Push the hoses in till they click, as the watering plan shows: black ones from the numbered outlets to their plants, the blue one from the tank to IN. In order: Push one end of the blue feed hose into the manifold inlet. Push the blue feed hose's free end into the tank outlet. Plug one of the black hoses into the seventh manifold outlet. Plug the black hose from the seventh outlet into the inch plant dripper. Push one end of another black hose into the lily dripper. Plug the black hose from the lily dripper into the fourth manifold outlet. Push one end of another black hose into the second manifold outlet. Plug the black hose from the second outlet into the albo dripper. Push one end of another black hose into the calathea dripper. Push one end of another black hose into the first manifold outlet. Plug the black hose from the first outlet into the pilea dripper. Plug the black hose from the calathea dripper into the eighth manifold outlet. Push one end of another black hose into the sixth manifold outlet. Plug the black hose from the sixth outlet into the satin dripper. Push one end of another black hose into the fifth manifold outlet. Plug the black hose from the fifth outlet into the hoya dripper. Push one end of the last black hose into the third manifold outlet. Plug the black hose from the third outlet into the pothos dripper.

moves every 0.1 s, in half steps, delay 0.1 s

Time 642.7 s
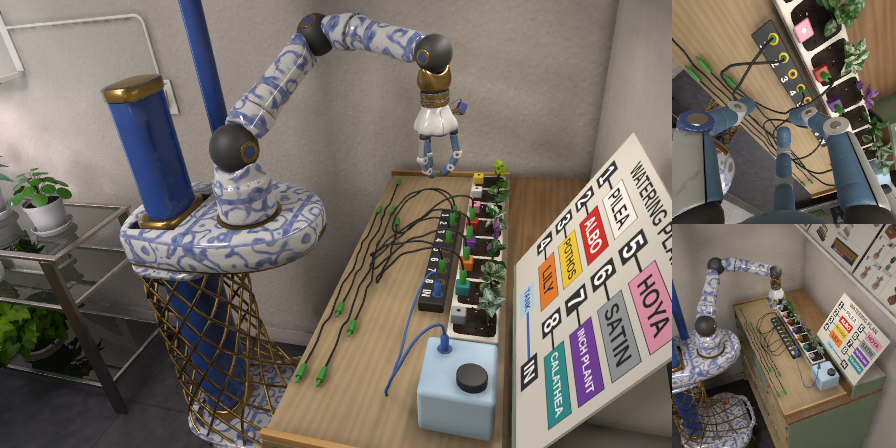C530 R546614495501600501524501403035t500455647i513508647m486507647e487542551

R453498440500430503500e486458462
R453500440500430503500e485458457
R453500440498430501500e483458454
R452498439498430501500e482460453
R450498440498430501500e481460449
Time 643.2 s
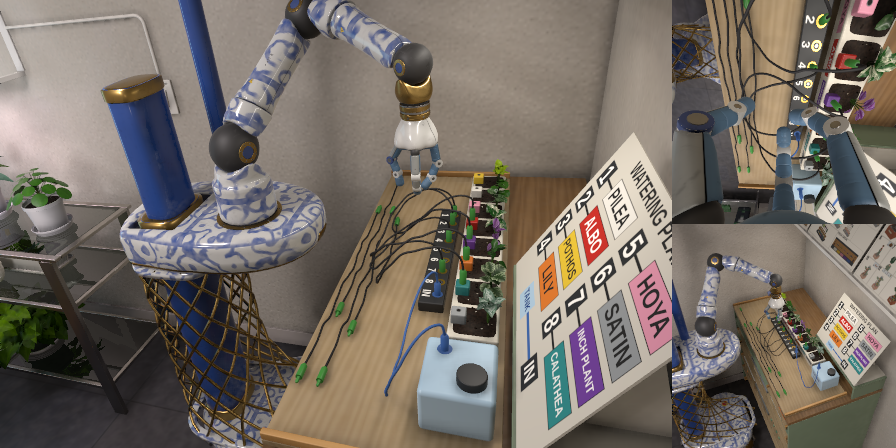C530 R533614479501600501578500438035t500455647i513508647m486507647e483530540

R453500440498430501500e480462444
R452500439500430503500e478464443
R452500439500430503500e477468441
R451500442498430501500e475470442
R451500442498430501500e475474445
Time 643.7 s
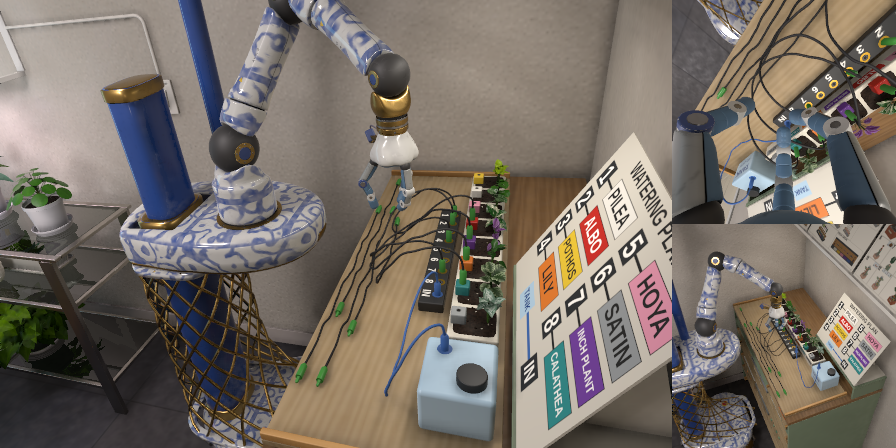C530 R520614463501600502600499498035t500455647i513508647m486507647e477520525

R451502442500430500500e480480444
R453512440500430500500
R453540440498430501500
R451568442498432501500
R455588446500436500500e540524438
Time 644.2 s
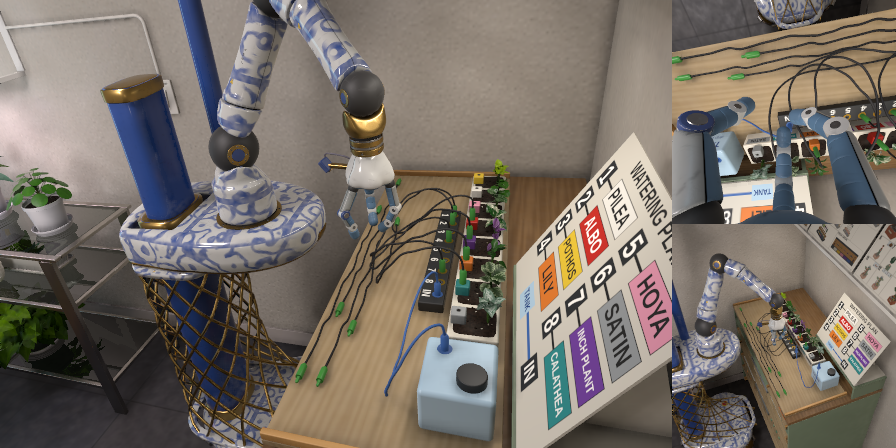C530 R508618447501600502580498560035t500455647i513508647m486507647e473515509

R458598449500440500500e547532435
R463594455498448501500e540532433
R469580463498458501500e528528437
R475560474499468498500e519524451
R482544481499476498500
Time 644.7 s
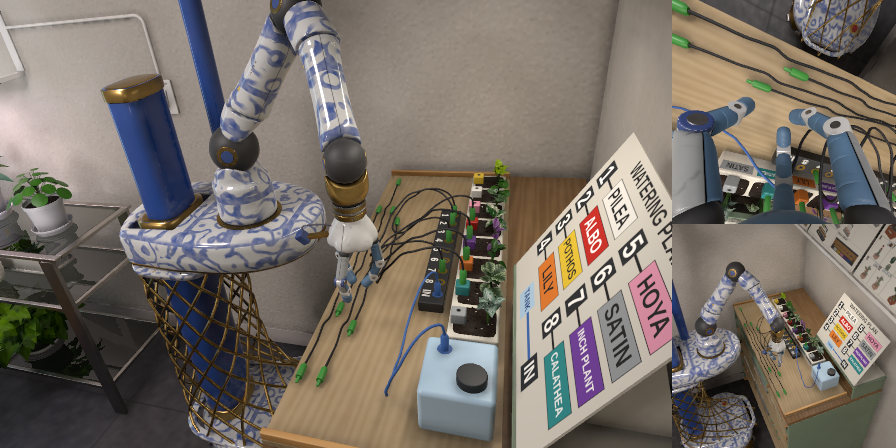C530 R498641434500600502541498591035t500455647i513508647m486507647e483523491

R491524489499486498500
R497508497
hold
hold
hold
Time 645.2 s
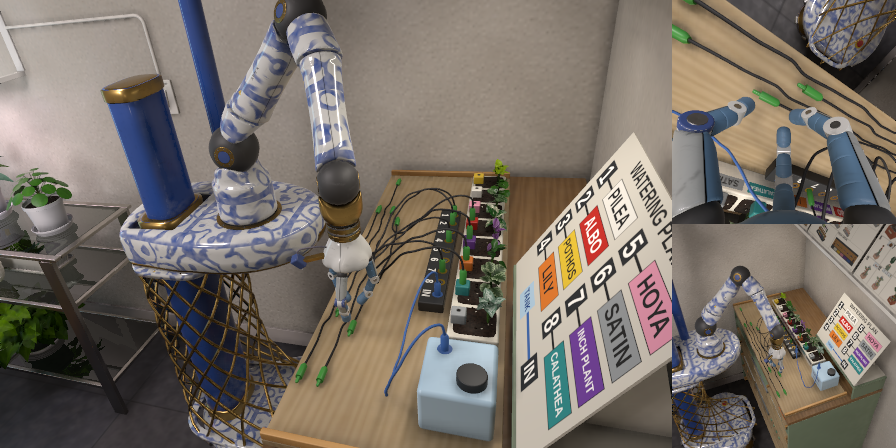C530 R495647432501600502530498596035t500455647i513508647m486507647e484525486

hold
R499514498501502502500
R497530497
R500536497500502500500e505514472
R500530497500504500500e501510476
R499522498e502508480
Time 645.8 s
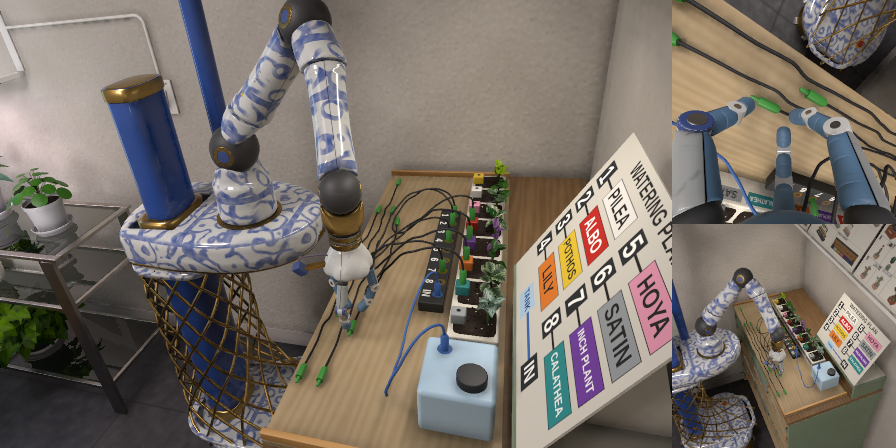C530 R495652431501600502531497595035t500455647i513508647m486507647e486528482

R500518500e500506484
Re498502491
hold
Rt500501500
Rt500502500
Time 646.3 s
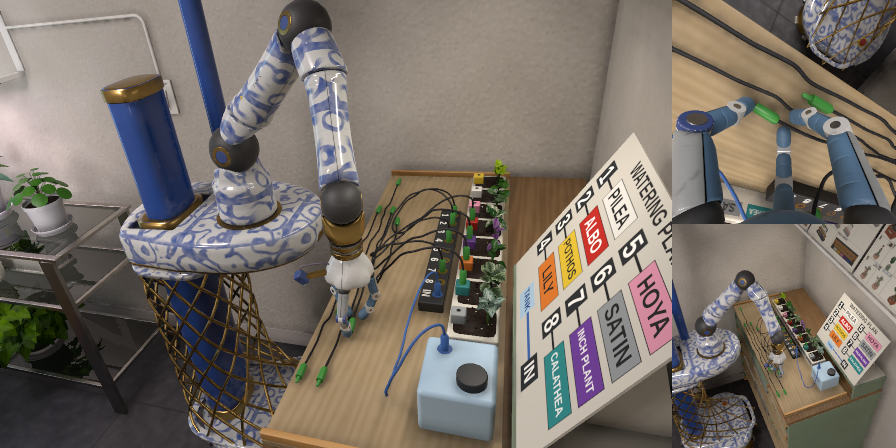C530 R495656431500600502532498595035t500454647i513508647m486507647e486529479

Rt500503500
Rt500503500i496498500m504498500
Rt500503500
Rt500501500i496498500m505498499
Rt500499500i498498500
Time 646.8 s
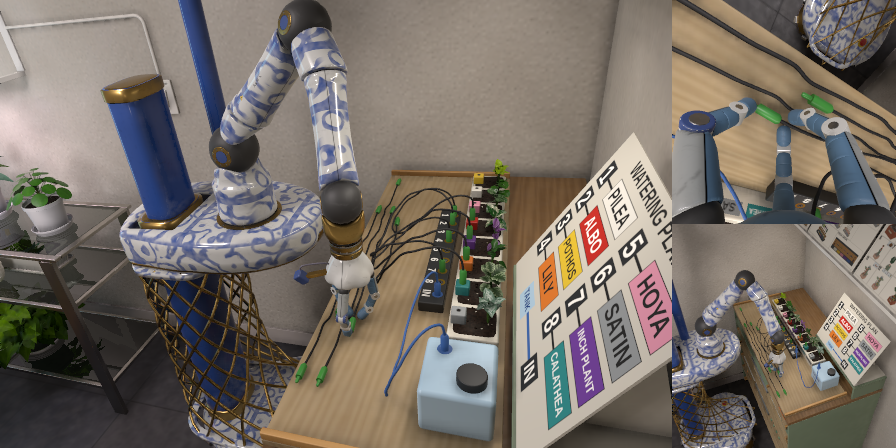C530 R495656431500600502532498595030t500457647i511507647m488506647e486529479

Rt500497500m502499500
Rt500496500i499499500
Rt500496500
Rt500497500
Rt500499500
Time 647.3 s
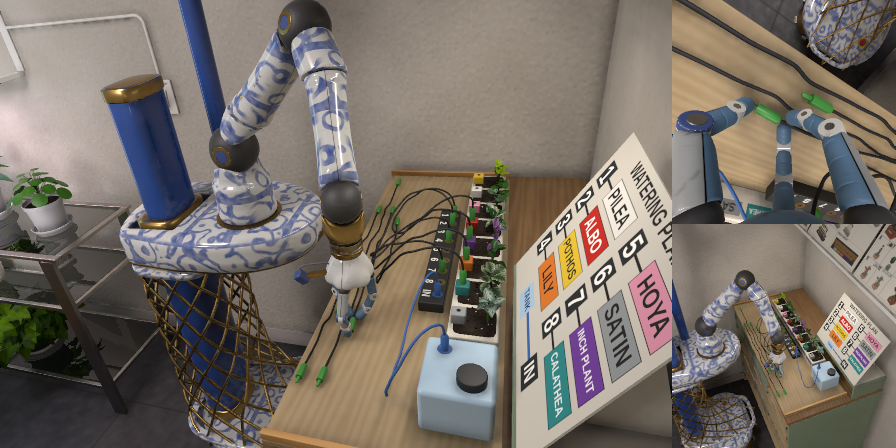C530 R495656431500600502532498595029t500454647i510505647m491505647e486529479

Rt500501500
Rt500502500
hold
Rt500502500
R500500500498500501500
R500498503487500506500t500502500
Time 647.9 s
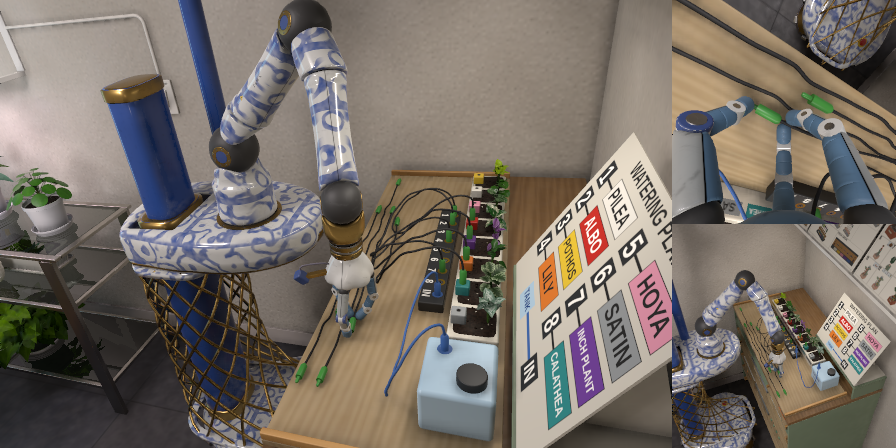C530 R495656431500600502532498595029t500454647i510505647m491505647e486529479

R502494506474500509500
R505490509465498511500
R504490507462498511500t500499500
R504490507461500512500t500499500
R504490507462500514500
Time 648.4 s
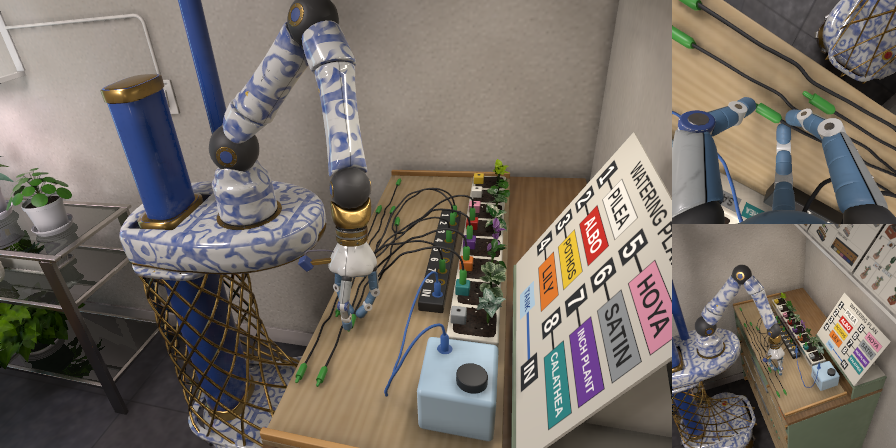C530 R495655432493598480531521593028t500456647i510505647m491505647e491528493

R506490508460500515500
R506490508459500513500
R505490509461500512500
R504488507461500512500
R504488507462498514500
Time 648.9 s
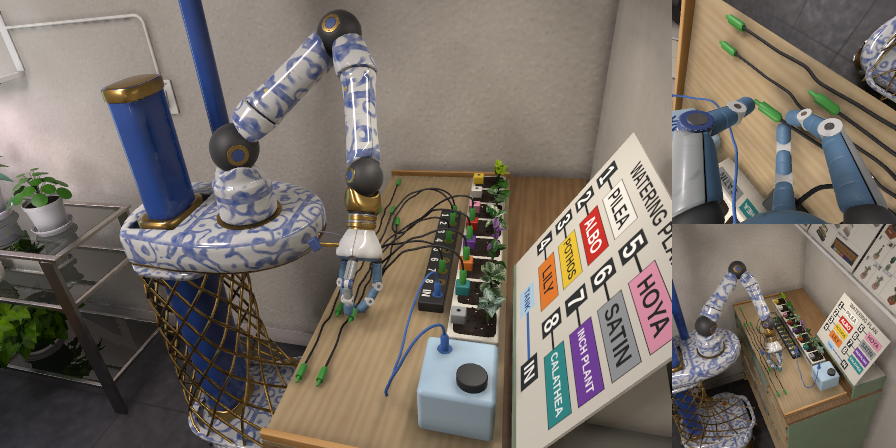C530 R496652433482584448527555579028t500455647i510505647m491505647e502542523

R506490508465498511500
R504494505477500506500
R501498502490500503500
R499500498
hold
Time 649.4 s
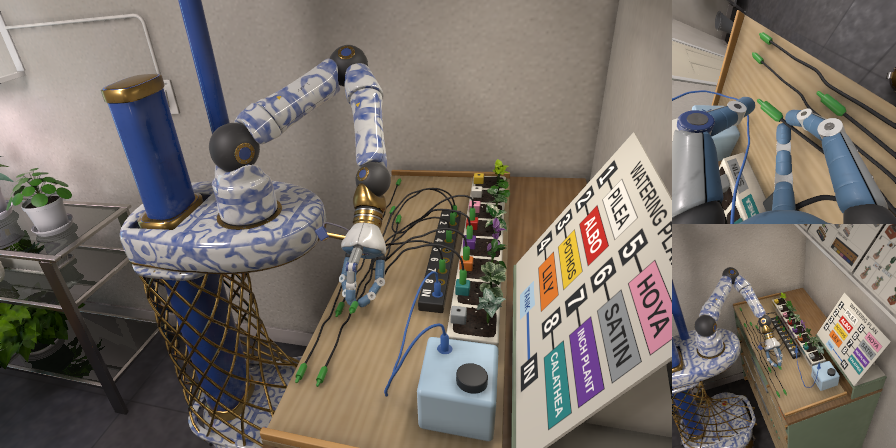C530 R496650434476567430522574564028t500455647i510505647m491505647e504563546

hold
hold
hold
Rt500506500i497499499m502499499
Rt500505502
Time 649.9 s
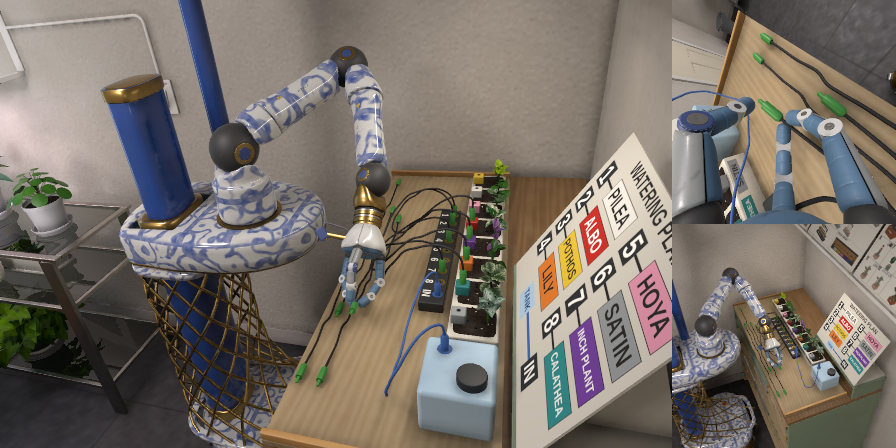C530 R496650434476567430521574563028t500455647i510505647m491505647e504563546

hold
Rt500504503
Rt500505502
Rt500505502
Rt500507501
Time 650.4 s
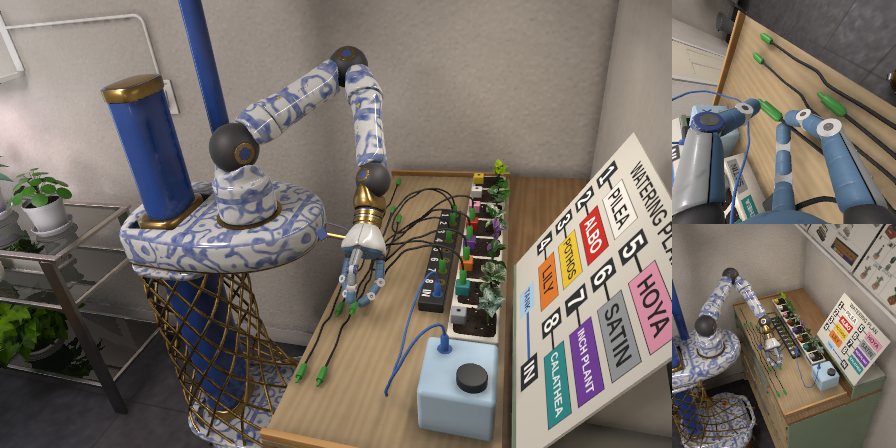C530 R496650434476567430521574564023t500462650i509505647m491504647e504563546

Rt500508500
Rt500509500
Rt500510499
Rt500510499
Rt500510498
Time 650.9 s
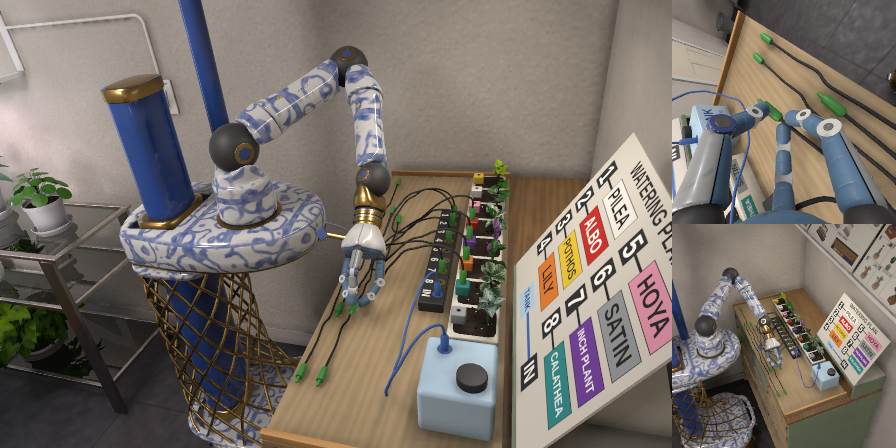C530 R496650434476567430521574564015t500473650i509505647m491504647e504563546

Rt500510497m503499500
R500490500t500512497i495497499m506498499
R500476500e492492509
R500464500502500499500t500502499i494497499m506497499e487478506
R498458501506500498500i493497499m507497499e482460497
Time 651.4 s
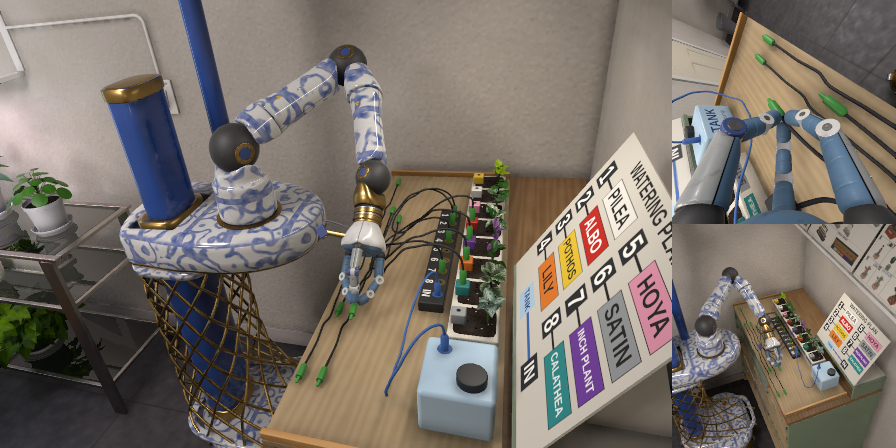C530 R496648434476567430521574564003t500489647i509504648m492504648e503562547

R498462501513502497500i497499499m508497499
R501470502519502495500t500505498i491497495m509497495
R501476502522500492500t500513495i482492488m518492488
R500478503526500491500t500520490i472487480m525487479
R498478504525500492500t500520488i470486476m528486476
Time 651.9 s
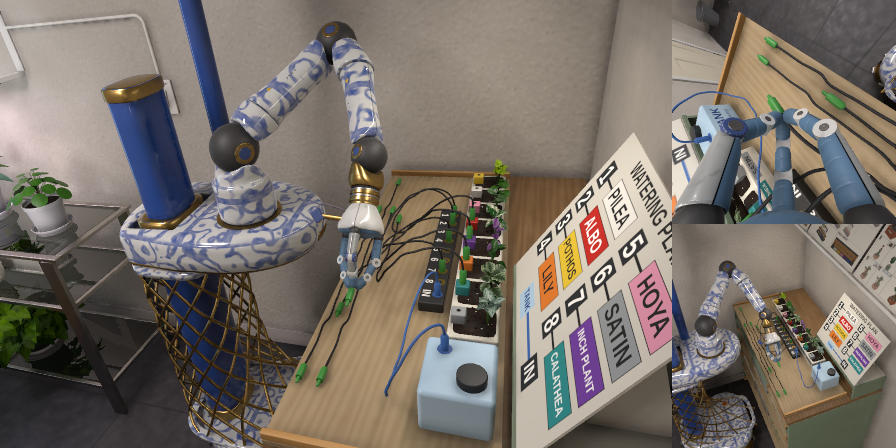C530 R496639435479577439524564573000t500492645i509502648m494502648e498546540

R500480503523500494500t500516491i474488481m525487480
R501484502520500493500t500511493i480490486m520489485
R501486502519500495500t500507497i485493491m515492490
R498492501513502497500t500503499i490496495m510495494
hold
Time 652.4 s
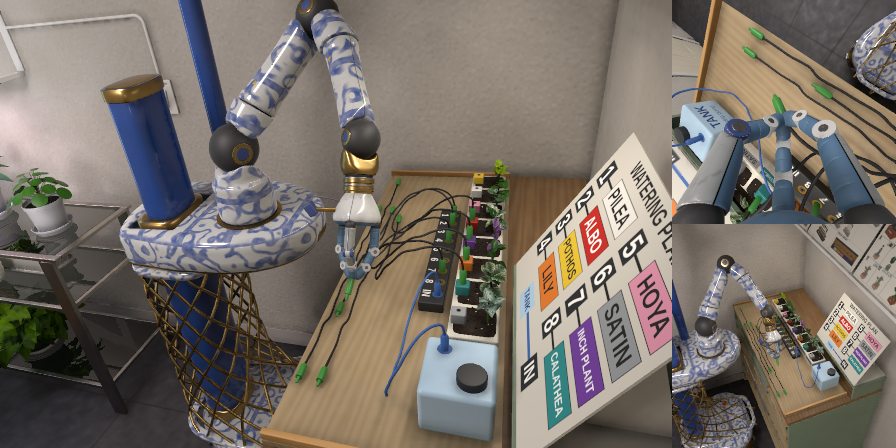C530 R497634436485589456528546584000t500494645i507502647m494502648e490530528

hold
hold
hold
hold
R506478508500498500500
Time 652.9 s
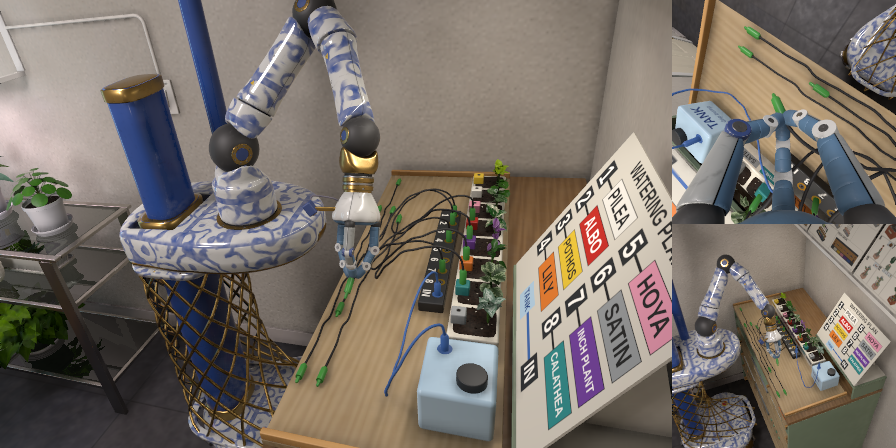C530 R497634436485590458529544585000t500494645i507502648m493502648e489529526

R514456514503496500500e476490525
R518436522506494501500e467484530
R523424525507494502500e459480529
R530408530510494502500e454478526
R535402536511492504500e454480523
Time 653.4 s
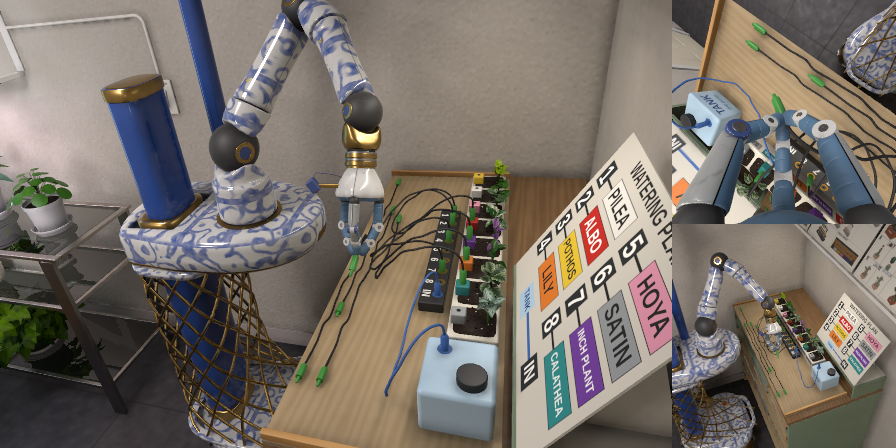C530 R500622440487591461525542587000t500494645i507502648m493502648e482526532

R548420551514486504500e463482515
R562446565519482505500e475488505
R573472575522480505500e489494496
R578492581524478504500e501498492
R580500584524478504500e509500489
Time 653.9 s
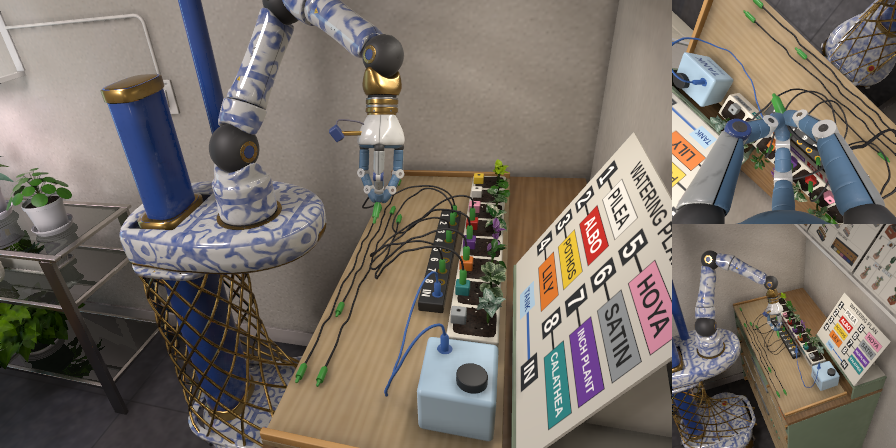C530 R514604455488595472511529595000t500494645i507502648m493502648e473522535

R582502586524476501500e515502487
R582502586526476499500e519506489
R579502585526476499500e524510488
R582502586524476498500e528514490
R582502586525476495500e531518490
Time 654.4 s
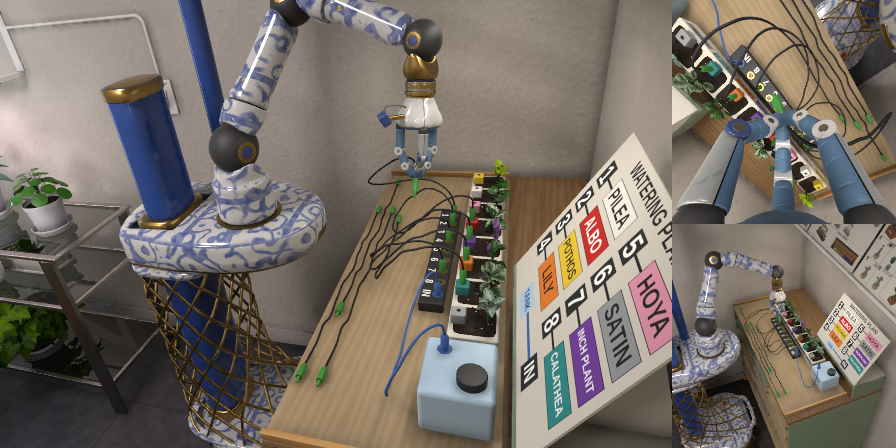C530 R536604479491599490490509599000t500494645i507502648m493502648e478524533

R583502587525476495500e535520489
R580502587525476495500e538524489
R580504587523474494500e541528489
R583506587525474492500e542532488
R582510586524476491500e547536487
